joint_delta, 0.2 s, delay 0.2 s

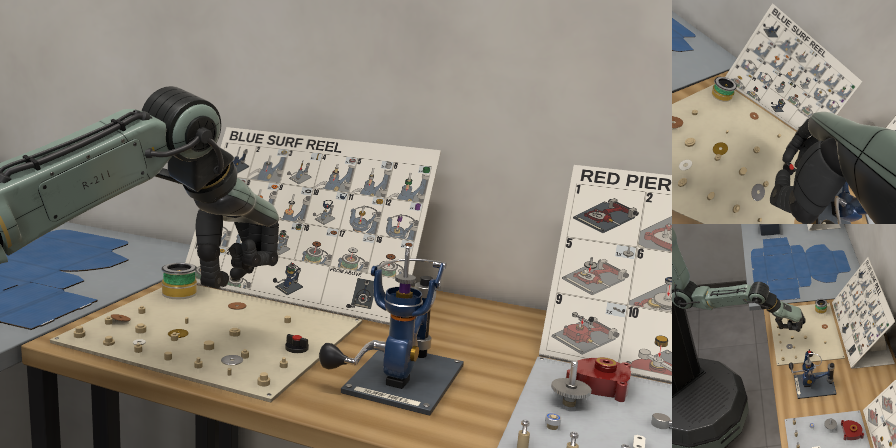R joints -27 2 108 11 -74 -18, 499 278 106, 0 0 -100, 70 71 0, 5, tips 22 38 128, 24 73 131, 8 52 89, -13 49 79. Torso joints 730. Base. Camera 360 -660 440, 28 93 -25, 96 -28 5

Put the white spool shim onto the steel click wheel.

R367434493389590678501t500501500i500502500m500500501r500500500 B500500500
